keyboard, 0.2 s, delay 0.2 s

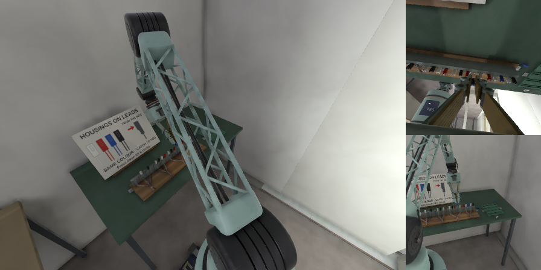R -190 696 775, 44 82 -37, 64 0 77, 10. Camera 820, 0 65 76, 100 0 0

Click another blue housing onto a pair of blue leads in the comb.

> f5 s1 x10
